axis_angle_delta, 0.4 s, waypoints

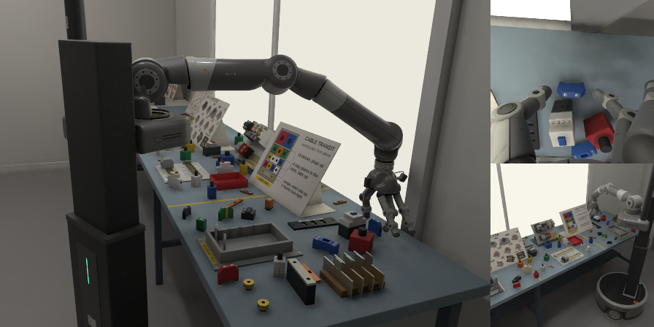R 592 -507 50, 0 0 -100, -44 -90 0, 76, tips 0 -51 175, 30 124 157, 0 48 178, -30 125 157. Base. Camera -646 -1014 608, 72 64 -29, 67 -74 3

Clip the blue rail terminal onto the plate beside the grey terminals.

position: 0.0 0.1 -1.7; rotation: -0.72 -0.68 -0.13 0.2; gripper: 7.6; thumb: 0.0 0.0 0.0; index: 0.0 0.0 0.0; middle: 0.0 0.0 0.0; ring: 0.0 0.1 0.0
base: 0.0 0.0 0.0
